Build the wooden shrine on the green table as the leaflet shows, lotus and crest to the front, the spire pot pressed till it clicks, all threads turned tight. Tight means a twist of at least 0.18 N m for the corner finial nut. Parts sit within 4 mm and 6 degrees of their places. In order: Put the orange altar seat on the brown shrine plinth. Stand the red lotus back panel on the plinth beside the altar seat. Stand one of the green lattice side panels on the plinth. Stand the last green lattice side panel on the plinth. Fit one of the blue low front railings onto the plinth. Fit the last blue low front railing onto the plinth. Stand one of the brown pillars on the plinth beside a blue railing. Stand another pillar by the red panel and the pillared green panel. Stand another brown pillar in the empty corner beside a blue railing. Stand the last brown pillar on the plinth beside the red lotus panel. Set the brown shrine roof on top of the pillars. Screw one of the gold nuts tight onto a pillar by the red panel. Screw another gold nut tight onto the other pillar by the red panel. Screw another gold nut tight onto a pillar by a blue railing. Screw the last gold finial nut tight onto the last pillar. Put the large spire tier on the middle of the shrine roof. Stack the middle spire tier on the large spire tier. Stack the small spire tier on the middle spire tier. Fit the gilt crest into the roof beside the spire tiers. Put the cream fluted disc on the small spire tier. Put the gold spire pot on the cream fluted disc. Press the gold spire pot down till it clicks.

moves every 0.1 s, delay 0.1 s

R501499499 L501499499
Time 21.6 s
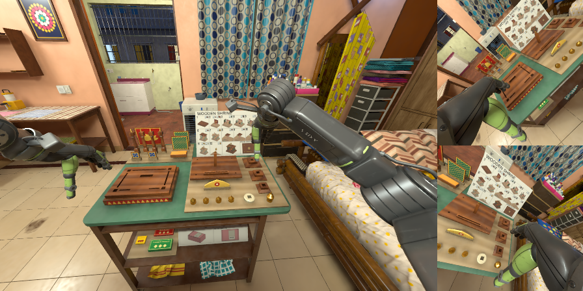C529 R533568364500600500514500599096t515488623i521606624m504606625r487607622l472604602e584554297 L409574332500600500484500401096t515512623i521394624m504394625r487393622l472396602e371569256 E509529

R506498494
R513497488500502500500
R521496482500503500500
R525496477500503500500
R530495473500503500500e533493482
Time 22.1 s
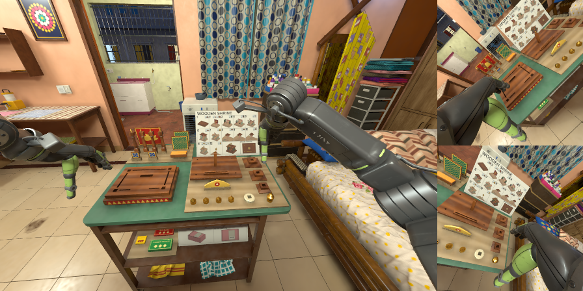C529 R539567359501600500517500599096t515488623i521606624m504606625r487607622l472604602e589555295 L410574332501600500484500401096t515512623i521394624m504394625r487393622l472396602e371569256 E509529

R534495470500504500500e538485476
R537494467500505500500e539482471
R538494465499505500500e537487469
R539494465499504501500e534493468
R539494466499504500500e533491464
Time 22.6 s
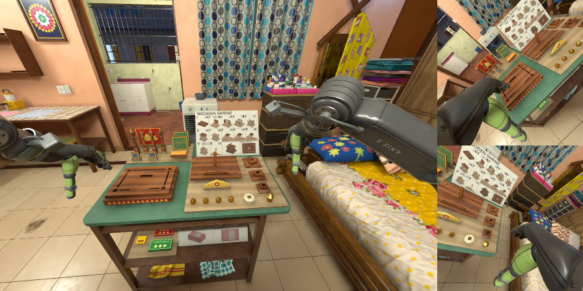C529 R557565343500600501525499597096t515488623i521606624m504606625r487607622l472604602e608549282 L409574332501600500484500401096t515512623i521394624m504394625r487393622l472396602e371569256 E509529

R539494466499505500500e530493463
R539494465500505500500
R539495465500505500500
R539494465499505500500
R537494467499504500500
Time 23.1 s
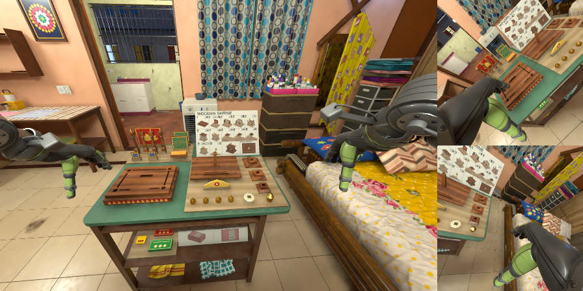C529 R578562325500600501533499594096t515488623i521606624m504606625r487607622l472604602e624548262 L409574332501600500484500401096t515512623i521394624m504394625r487393622l472396602e371569256 E509529

R534495470499504500500
R529500474499504500500
R523507479500503500500
R515514487
R508517494
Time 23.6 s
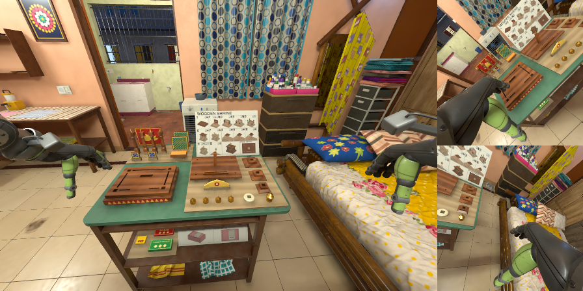C529 R593563312500600501539499592096t515488623i521606624m504606625r487607622l472604602e632551244 L409574332501600500484500401096t515512623i521394624m504394625r487393622l472396602e371569256 E509529

R503513498499501500500
L500499500
R500500500500500500500
hold
hold
R500497500e500496500 L500496499e500498500
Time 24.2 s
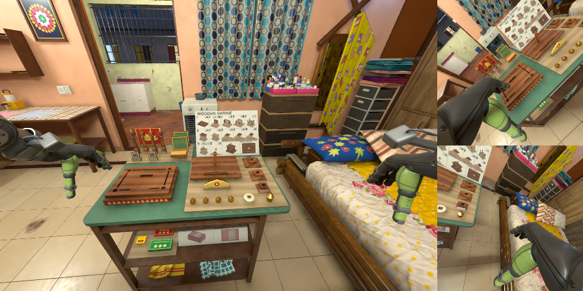C529 R594568311500600500540500592096t515488623i521606624m504606625r487607622l472604602e634554239 L409574332501600500484500401096t515512623i521394624m504394625r487393622l472396602e371569256 E509529

R500490500e500489500 L500490500e500491500
R500481500e500482500 L501482500e500482500
R500475500e500478501 L501475500e500476500
R501473500e499476502 L501472499e499473500
R501477499e500480501 L500476499e499477499
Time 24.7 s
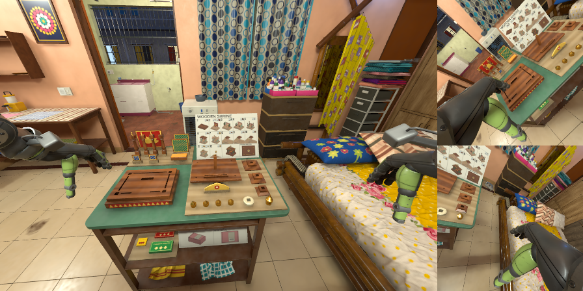C529 R594567311500600500540500592096t515488623i521606624m504606625r487607622l472604602e634552240 L409574332501600500484500401096t515512623i521394624m504394625r487393622l472396602e371567256 E509529

R500480499e500481500 L500480500e500480500
R500482499e500481500 L500482500e500483500
R500488500e501483497 L500487500e501490500
Re501491497 L501495499e501498501
R501499499 Le500501500
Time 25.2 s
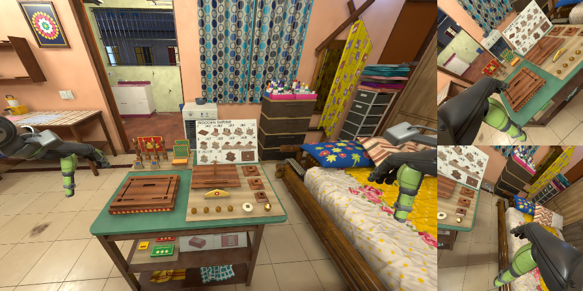C529 R594567311500600500540500592096t515488623i521606624m504606625r487607622l472604602e634553239 L409574332501600500484500401096t515512623i521394624m504394625r487393622l472396602e371568256 E509529

hold
hold
L500498499
E503507
E513529
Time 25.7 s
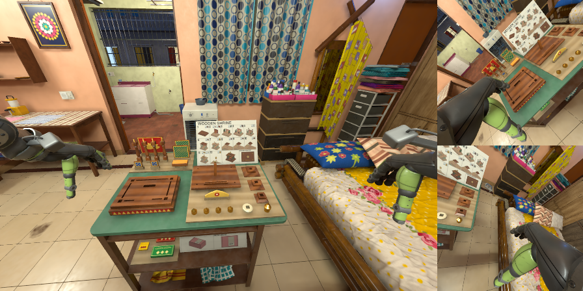C529 R594567311500600500540500592096t515488623i521606624m504606625r487607622l472604602e634553239 L409574332501600500484500401096t515512623i521394624m504394625r487393622l472396602e371569256 E509529

E525557
E534576
E533574
E523552
hold
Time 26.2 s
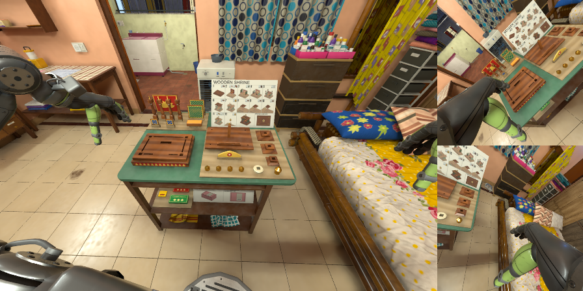C544 R604561301500600500550500586096t515488623i521606624m504606625r487607622l472604602e634547225 L422568344500600500473500404096t515512623i521394624m504394625r487393622l472396602e375562273 E516545

hold
hold
hold
hold
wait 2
B499503498
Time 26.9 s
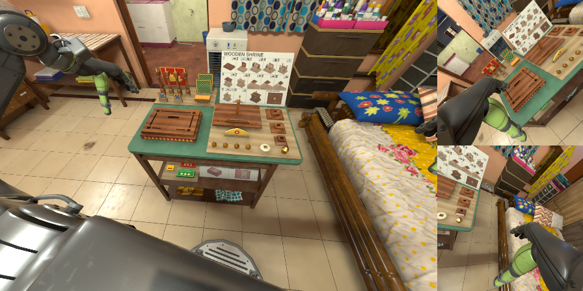C550 R607559298500600500554500584096t515488623i521606624m504606625r487607622l472604602e634545221 L427566348500600500469500405096t515512623i521394624m504394625r487393622l472396602e377560280 E518550

B498508496
B497513493
B495519490
B493525486
B492530484
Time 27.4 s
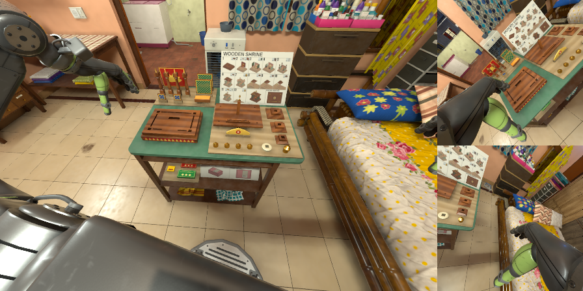C550 R606560298500600500554500584096t515488623i521606624m504606625r487607622l472604602e633545221 L427565348500600500469500405096t515512623i521394624m504394625r487393622l472396602e376560280 E518550

B491534481
R498499500 B490539479
B489544476
B489548474
B488552471
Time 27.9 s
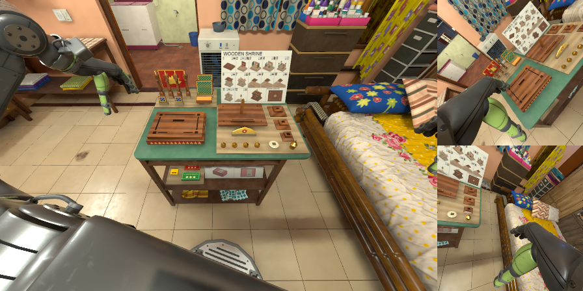C550 R607559298500600500554500584096t515488623i521606624m504606625r487607622l472604602e636545222 L427565349500600500469500405096t515512623i521394624m504394625r487393622l472396602e379560279 E518550

B487556469
B486559468
B485562466
B484564465
B484566464
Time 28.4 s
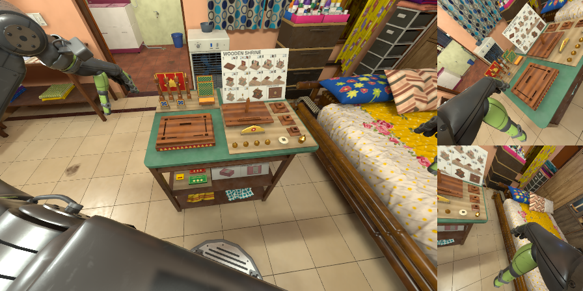C550 R607559298500600500554500584096t515488623i521606624m504606625r487607622l472604602e637545223 L427566349500600500469500405096t515512623i521394624m504394625r487393622l472396602e380560278 E518550

B484567463
B484568463
B484568463
B484569462
B484568463
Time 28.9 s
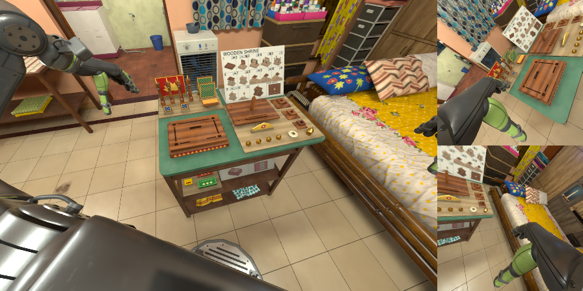C550 R607559298500600500554500584096t515488623i521606624m504606625r487607622l472604602e638545223 L427566349500600500469500405096t515512623i521394624m504394625r487393622l472396602e380560278 E518550

B484568464
B484566464
B485564464
B485561466
B486559468
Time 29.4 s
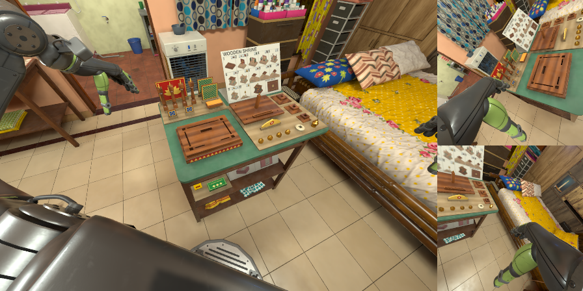C550 R607559298500600500554500584096t515488623i521606624m504606625r487607622l472604602e638545223 L427566349501600500469500405096t515512623i521394624m504394625r487393622l472396602e380560278 E518550

B486556469
B487552472
B488548474
B490544476
B490540478
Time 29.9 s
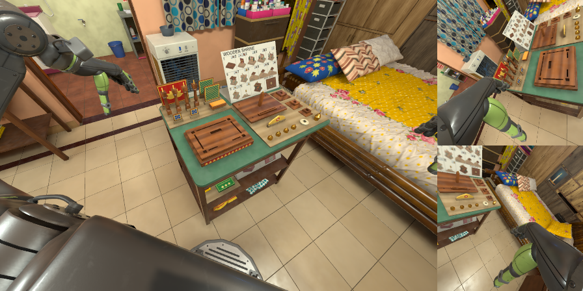C550 R607559298500600500554500584096t515488623i521606624m504606625r487607622l472604602e637545222 L428566349501600500469500405096t515512623i521394624m504394625r487393622l472396602e380560279 E518550

B491535481
B492530484
B494524487
B495519489
B497513492
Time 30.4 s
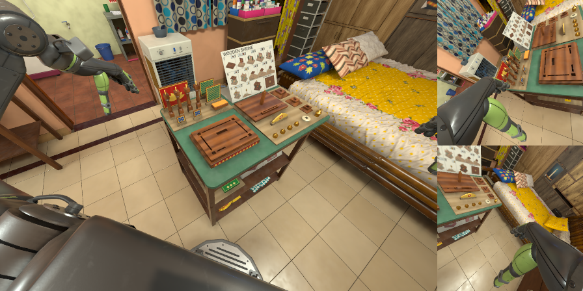C550 R607559298500600500554500584096t515488623i521606624m504606625r487607622l472604602e636545221 L428566348501600500469500405096t515512623i521394624m504394625r487393622l472396602e379560279 E518550

B498508495
hold
hold
hold
hold
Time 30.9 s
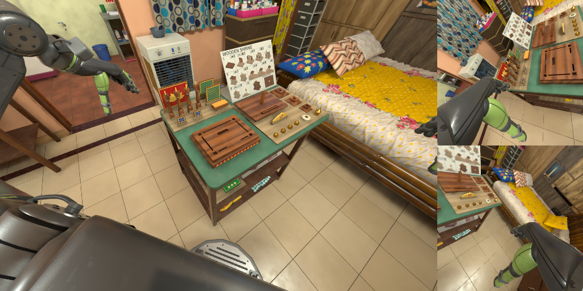C550 R607559298500600500554500584096t515488623i521606624m504606625r487607622l472604602e634545221 L428566348500600500469500405096t515512623i521394624m504394625r487393622l472396602e377560280 E518550

hold
hold
B499504496
B499510490
B498516484
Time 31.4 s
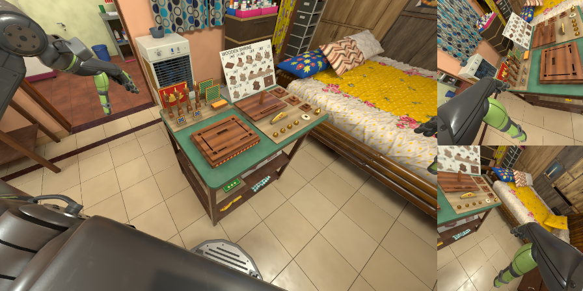C550 R606560298500600500554500584096t515488623i521606624m504606625r487607622l472604602e634545221 L427565348500600500469500405096t515512623i521394624m504394625r487393622l472396602e377560279 E518550

B498522478
B497528473
B497534467
B496538462
B496543456
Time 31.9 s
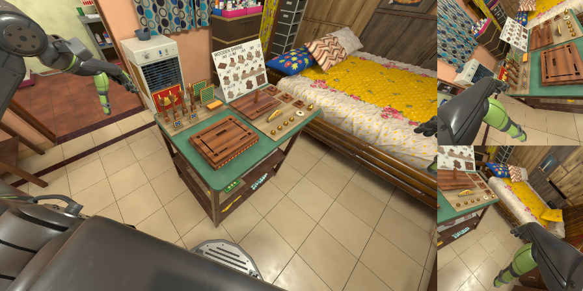C550 R606559298500600500554500584096t515488623i521606624m504606625r487607622l472604602e636545223 L427565349500600500469500405096t515512623i521394624m504394625r487393622l472396602e378560278 E518550

B496548451
B496552448
B495556445
B495560440
B495562437
